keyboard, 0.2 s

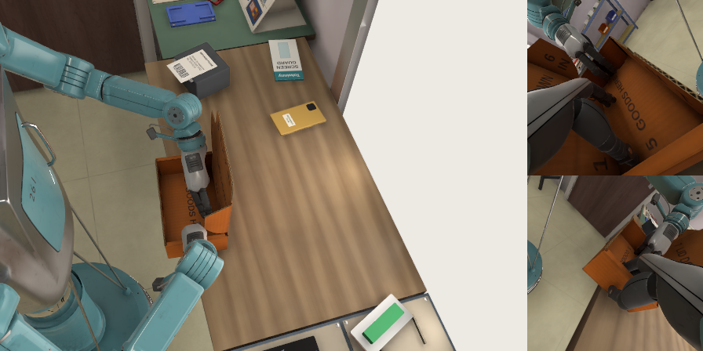R -80 1059 450, 8 100 2, -20 0 98, 14, tips 20 55 117, 27 83 127, 4 85 126. L -83 1069 613, 15 99 1, -25 3 97, 96, tips 12 11 123, 21 -99 126, 4 -100 125. Base. Camera 1883, 5 84 53, 100 -6 0

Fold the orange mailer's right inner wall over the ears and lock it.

R> r3 s2 x14 middle 0 -5 -1 L> x2
